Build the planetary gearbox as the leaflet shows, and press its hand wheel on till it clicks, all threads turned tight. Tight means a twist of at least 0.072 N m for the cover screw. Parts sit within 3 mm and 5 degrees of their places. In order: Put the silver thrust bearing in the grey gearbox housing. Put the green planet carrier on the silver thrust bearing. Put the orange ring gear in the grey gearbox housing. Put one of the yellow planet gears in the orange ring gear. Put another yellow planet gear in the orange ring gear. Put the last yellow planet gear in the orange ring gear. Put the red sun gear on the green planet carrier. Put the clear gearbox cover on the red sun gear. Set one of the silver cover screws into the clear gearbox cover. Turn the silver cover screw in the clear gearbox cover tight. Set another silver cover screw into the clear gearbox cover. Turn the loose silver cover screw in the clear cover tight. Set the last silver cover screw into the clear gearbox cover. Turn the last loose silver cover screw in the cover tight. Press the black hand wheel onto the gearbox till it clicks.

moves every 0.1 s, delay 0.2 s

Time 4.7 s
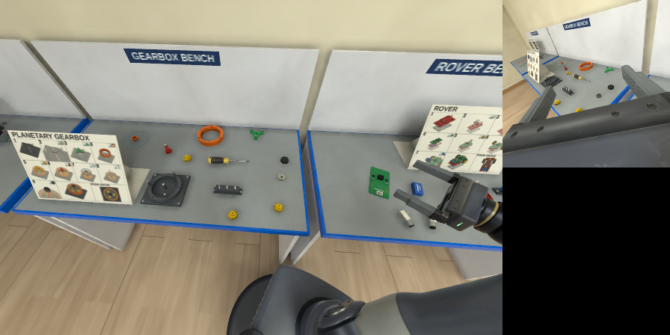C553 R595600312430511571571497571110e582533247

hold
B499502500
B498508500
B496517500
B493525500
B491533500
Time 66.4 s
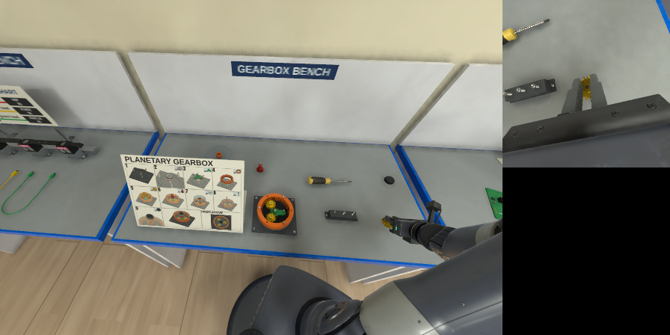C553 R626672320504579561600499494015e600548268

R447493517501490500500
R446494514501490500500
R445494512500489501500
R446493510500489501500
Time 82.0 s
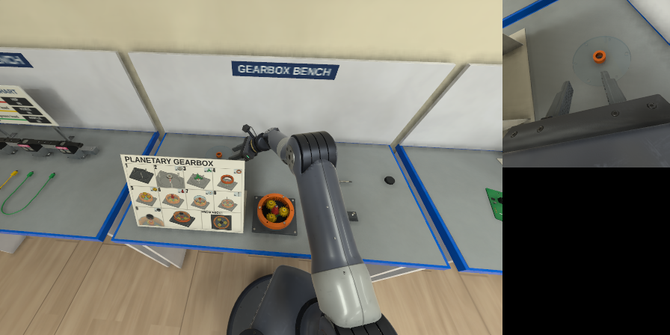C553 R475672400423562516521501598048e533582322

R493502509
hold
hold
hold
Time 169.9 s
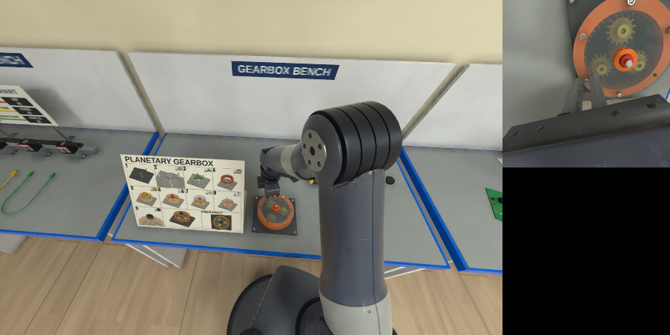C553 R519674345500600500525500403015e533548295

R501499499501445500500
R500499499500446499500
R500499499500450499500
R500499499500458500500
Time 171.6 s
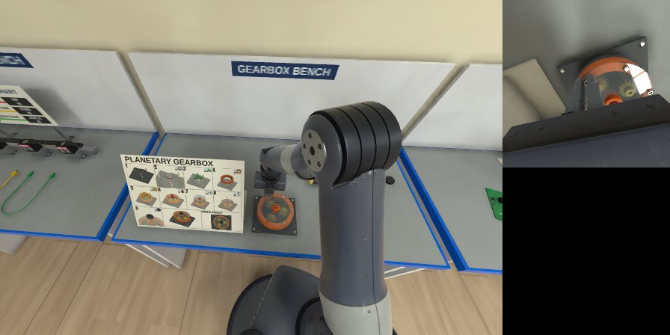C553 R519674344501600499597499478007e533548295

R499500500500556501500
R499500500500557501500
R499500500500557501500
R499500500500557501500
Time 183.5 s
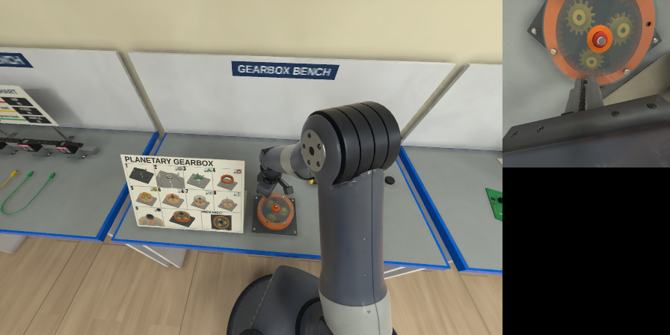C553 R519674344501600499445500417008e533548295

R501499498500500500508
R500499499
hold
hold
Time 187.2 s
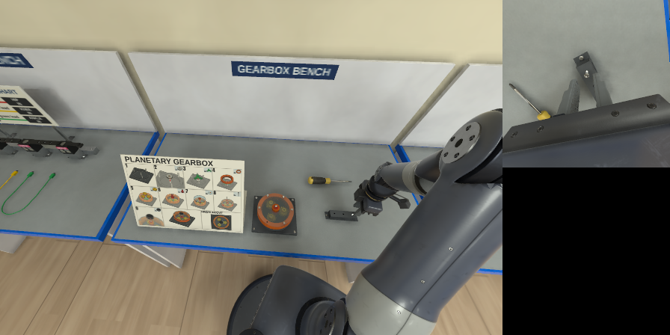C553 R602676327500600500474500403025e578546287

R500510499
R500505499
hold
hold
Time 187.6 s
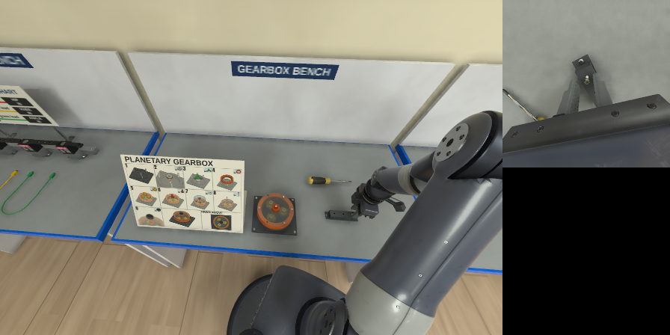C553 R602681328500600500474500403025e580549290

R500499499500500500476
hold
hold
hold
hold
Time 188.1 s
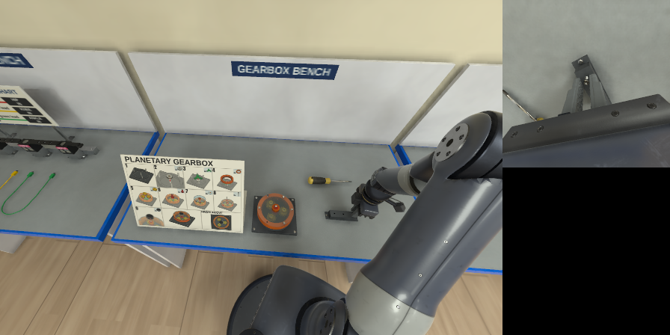C553 R602681327500600500474500403009e580549290

hold
R500490500
R499480499
R493472498500496500500
R485471497500492500500
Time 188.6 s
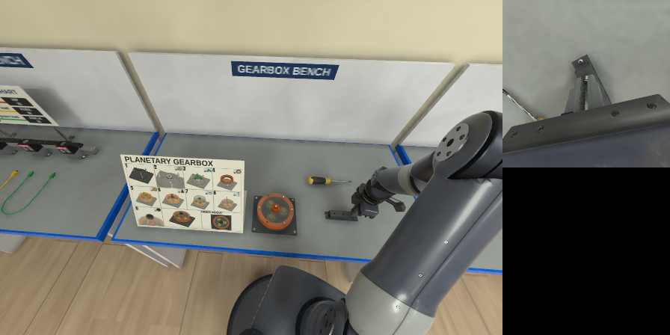C553 R602679327500600500474500403008e579548289

R477479497500488500500
R472488496500484500500
R470494496500482500500
R470495496500482500500
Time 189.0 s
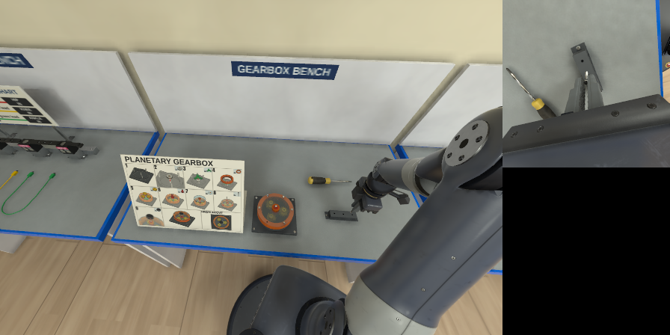C553 R596668327500600500485500401008e573541283

R470495496500482500500
R471495496500482501500
R471495495500482501500
R472496495500482500500
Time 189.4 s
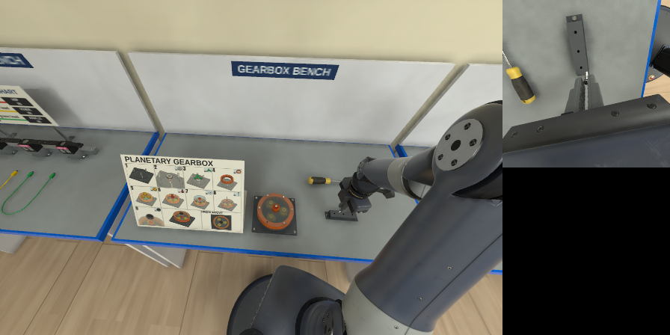C553 R583666325501600500512500401008e565538280

R472496496500482500500
R472496496500482500500
R472496496500482501500
R473496496500481501500
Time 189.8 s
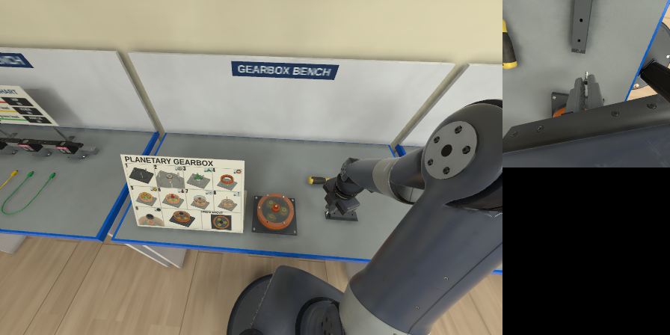C553 R571664324501600500539500408008e559536277

R474497496500482500500
R474497496500482500500
R473497496500482500500
R473498496500482501500
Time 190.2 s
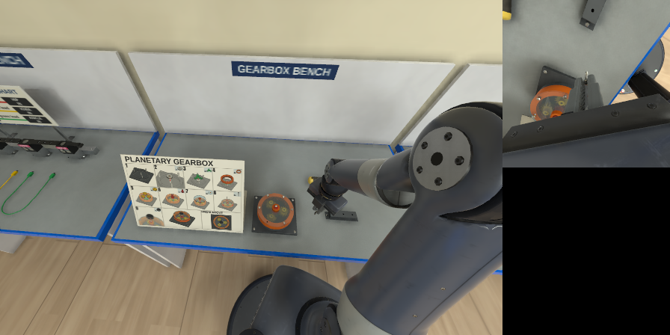C553 R559663323500600500563500422008e553534275

R474498496500482501500
R475498496500482500500
R474498496500482500500
R474498496500482501500
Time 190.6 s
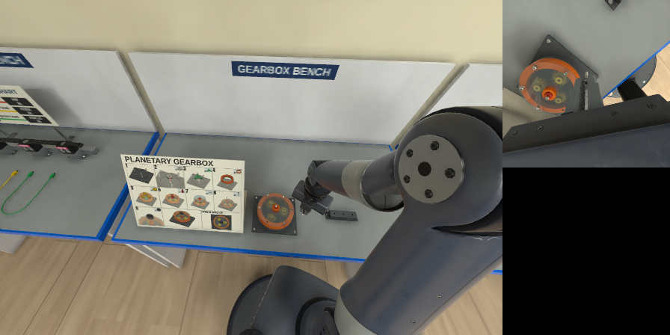C553 R547662321500600500582500442008e548533273

R475499496500482501500
R475499496500482500500
R474499497500482500500
R474500497500482500500
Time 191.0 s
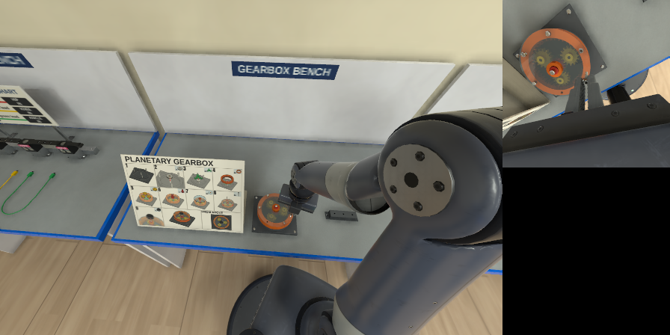C553 R536661320500600500594500467008e544533272

R474500496500482501500
R475501496500483501500
R481505497500487501500
R488508498500491500500
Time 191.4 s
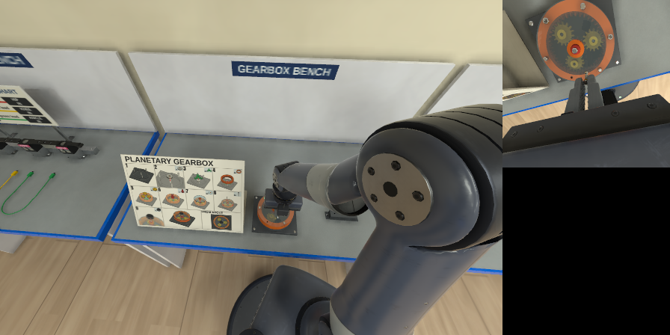C553 R525661319501600500600499494008e539533272

R494505499
hold
R501499499500500501500
hold
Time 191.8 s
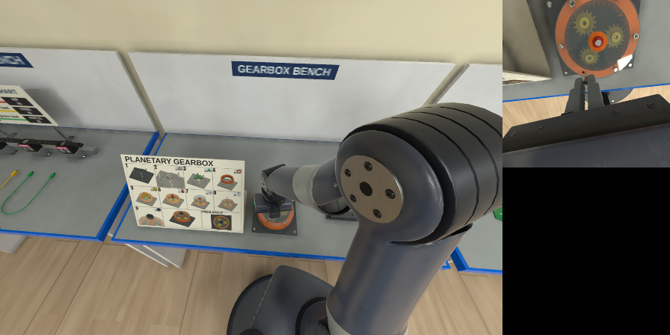C553 R518664318501600500600499509008e535535274

hold
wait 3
R502500499
hold
hold
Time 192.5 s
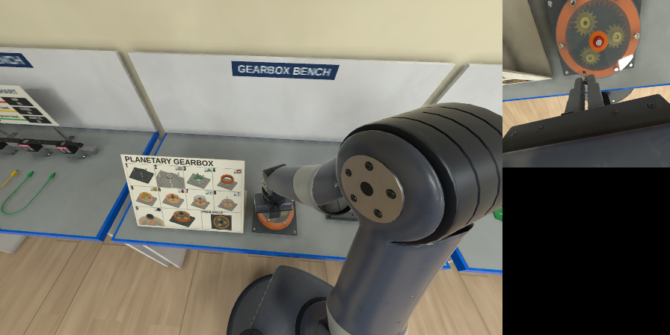C553 R518664318500600500600500509008e536535274

hold
R500500499
R498501499
R496502498
R496502498
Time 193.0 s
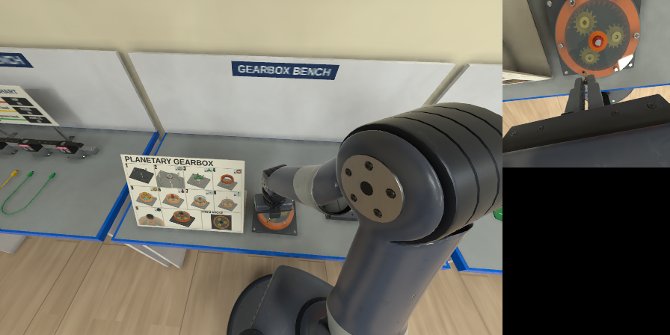C553 R518664318500600500600500509008e536535274

R497503498
R499504498
R500504499
R501504499
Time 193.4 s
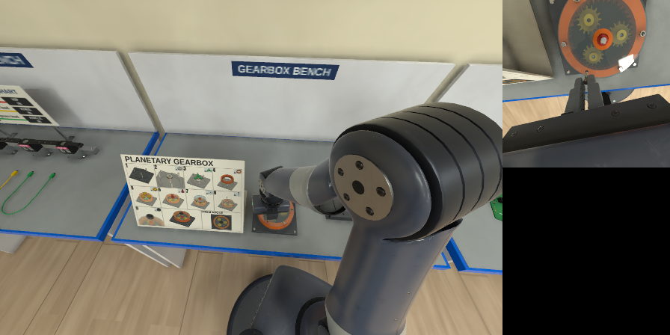C553 R517665317500600500600500509008e534535275

R501505499
R501505499
R501505500
R501505500
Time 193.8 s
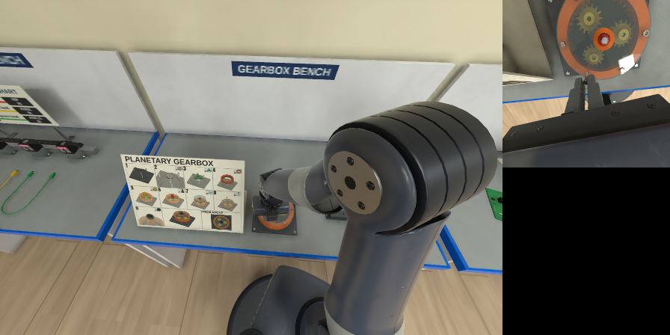C553 R517668317500600500600500509008e534536277

R500505499
R500504499
R501504499
R501505500
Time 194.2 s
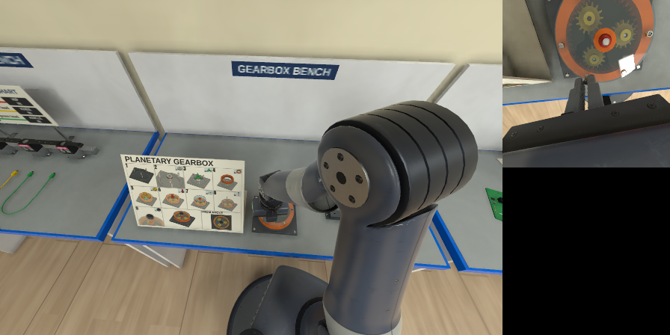C553 R517670317500600500600500509008e533537279

R501505499
R500504499
R500505499
R501505500
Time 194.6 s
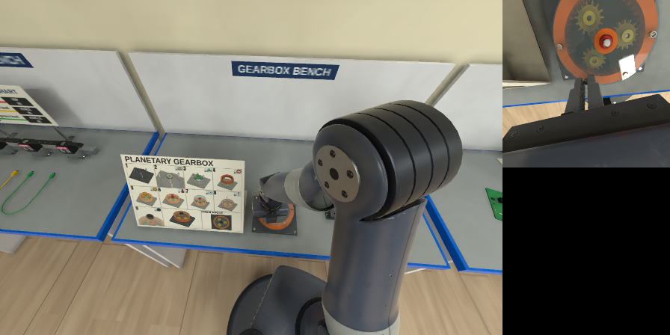C553 R517672317500600500600500509008e532538281

R501504500
R501499499
R500499499
hold
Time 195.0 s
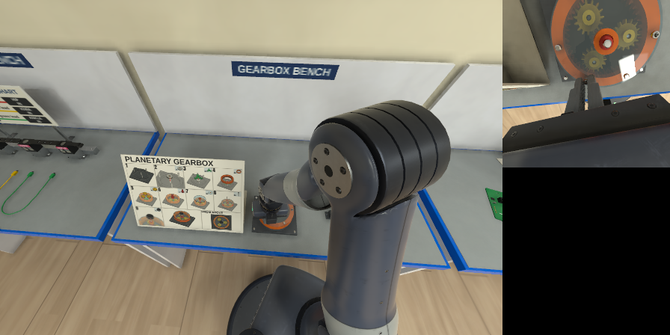C553 R517674317500600500600500509008e531539282

hold
hold
hold
R500500499
R500500499500503500500
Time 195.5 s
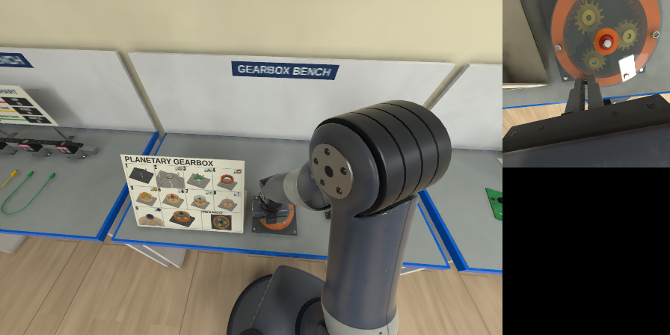C553 R517674317500600500600500509008e531539282

R500500499500522500500
R500500499500542501500
R500500499500552501500
R500500499500553501500
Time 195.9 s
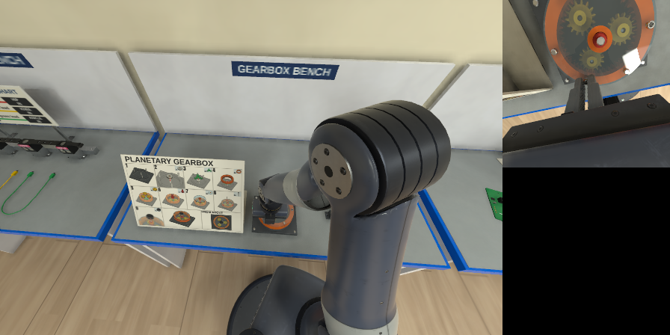C553 R517674317500600500599500486008e531539282

R500500499500554501500
R500500499500553501500
R500500499499553501500
R500500499499554501500
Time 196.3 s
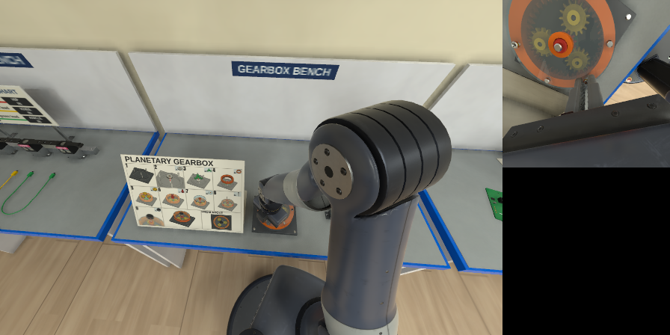C553 R517674317500600501559500419008e531539282

R500500499500554501500
R500500499500553501500
R500500499500553501500
R500500499500554501500
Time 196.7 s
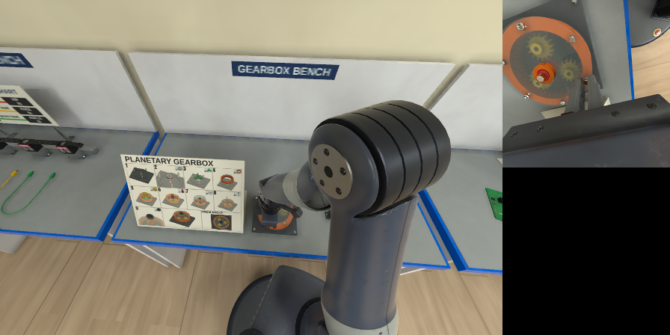C553 R517674317500600500483500402008e531539282

R500501499499554501500
R500501499499553501500
R500501499500553501500
R500501499500554501500
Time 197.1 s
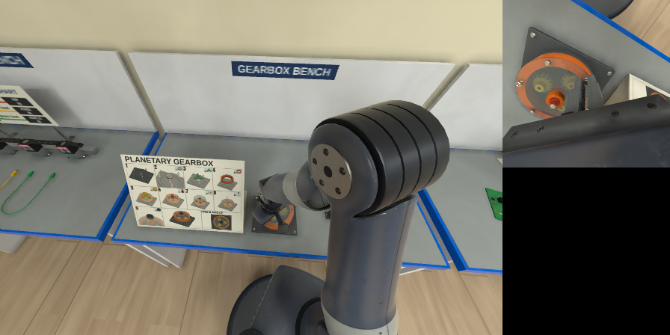C553 R517674317501600500417500444008e531539282

R500501499500553501500
R500501499500553501500
R500501499500553501500
R500501499500553502500
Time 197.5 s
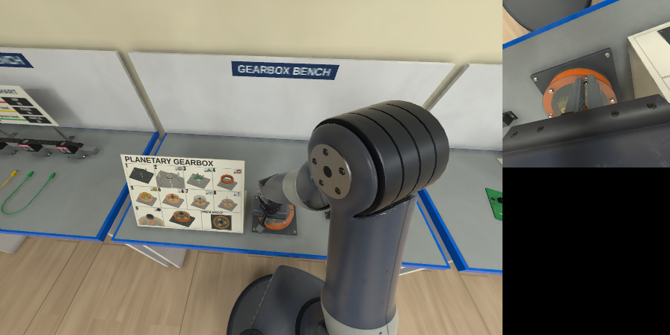C553 R517674317501600500402501521008e531539282

R500501499500554502500
R500501499500554501500
R500501499500553501500
R500501499500551501500
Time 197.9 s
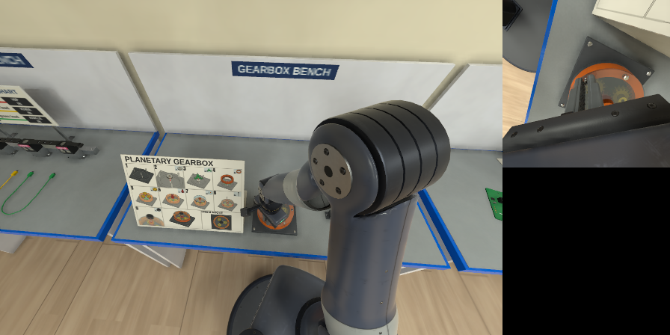C553 R517674317500600500448500585008e531539282

R500501499500540501500
R500501499500527501510
R500501499500513501507
R500500500500504500500
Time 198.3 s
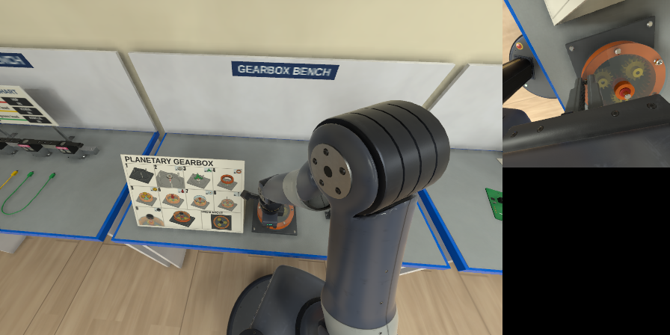C553 R517674317500600500512500599008e531539282

hold
R500499499500496500500
R501499499500477500500
R501499499500457500500
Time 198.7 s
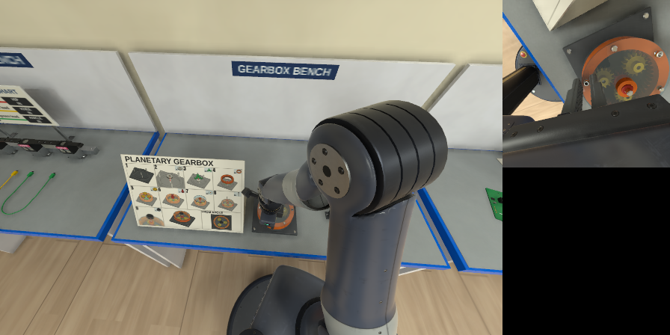C553 R517674317500600500518500598015e531540282

R501499500500448500500
R501500499500447500500
R501500499500446500500
R501499499501446499500
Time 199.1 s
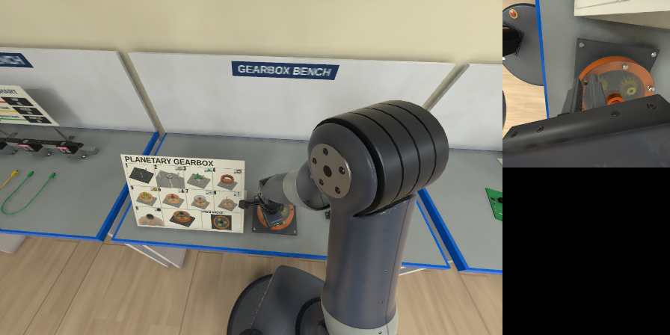C553 R517674317500600500457500590015e531540282

R500499500501446499500
R500499499500446500500
R501499499500447500500
R501499499500446500500
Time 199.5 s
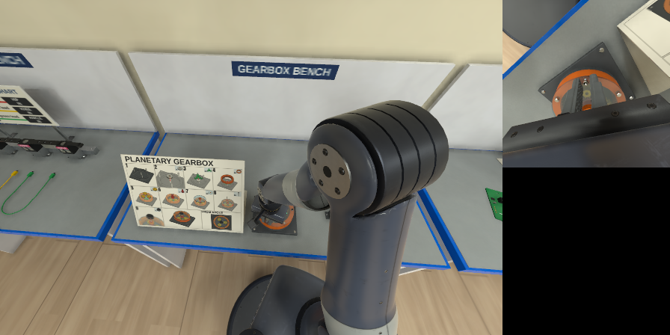C553 R517674317500600500405500531015e531539282

R501500500500446499500
R501500500501446499500
R501499499501446500500
R501499499500446500500
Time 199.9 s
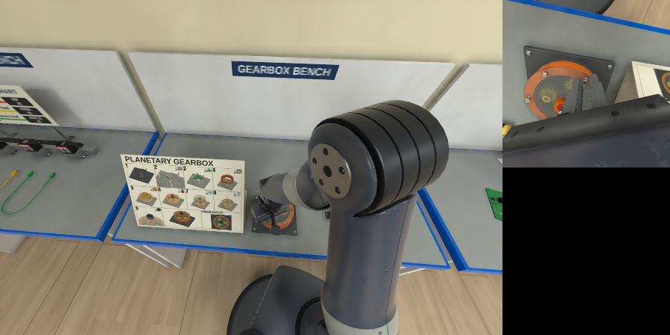C553 R517674317500600500412500453015e531539282

R501499500500446499500
R500499500500446499500
R500499499500446500500
R501500499501447500500
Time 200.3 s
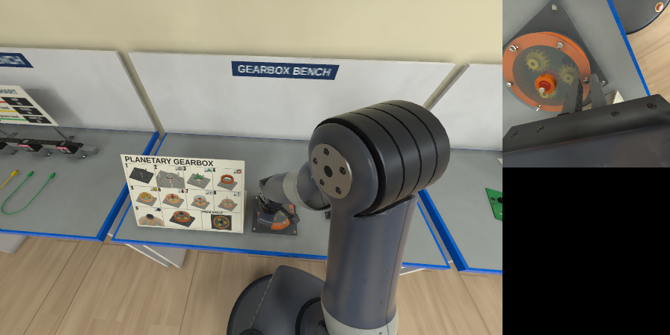C553 R517674317500600500474500403015e531539282

R501500499501446500500
R501499499500447499500
R501499499500447499500
R501499499501447500500
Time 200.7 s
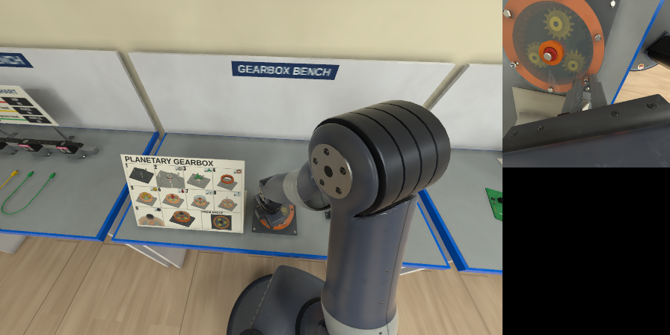C553 R517674317500600500552500415015e531539282

R501499499501447500500
R501499500500448500500
R500499500500460499500
R500500499500473500500
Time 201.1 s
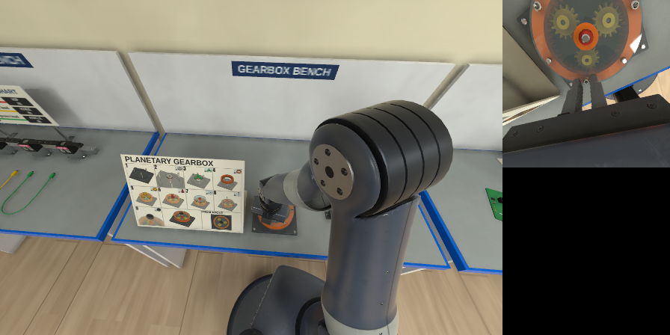C553 R517674317500600500598500478015e531539282

R501500499500486500500
hold
R501499499
R500499499500501500485
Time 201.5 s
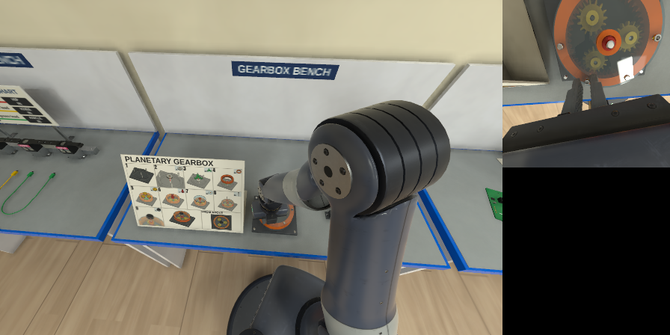C553 R517674317500600500599500513015e531539282

hold
hold
hold
hold
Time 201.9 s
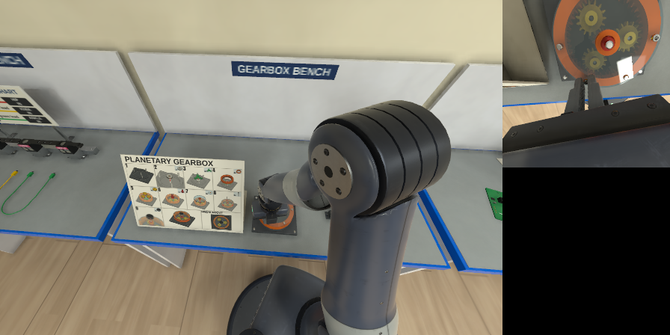C553 R517674317501600500599499512008e531539282

hold
R500500499500522501500
R500500499500545501500
R500500499500554501500
R500500499500554501500
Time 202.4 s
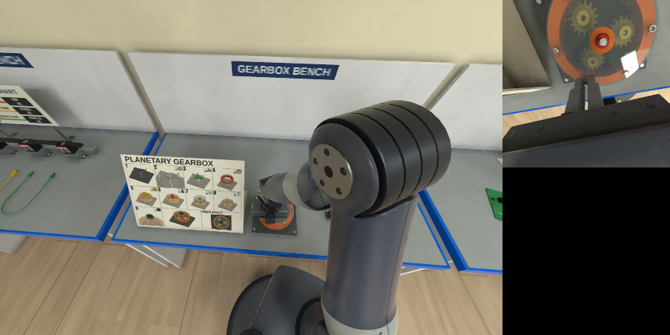C553 R517674317500600500600500490008e531539282

R500500499500554501500
R499500499500554501500
R499500499500554501500
R499500499500554501500
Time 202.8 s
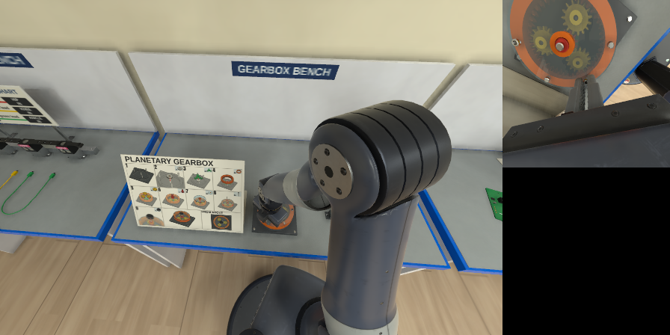C553 R517674317500600500562500421008e531539282

R499500499500554501500
R499500499500554501500
R499500499500553501500
R499500499500554501500
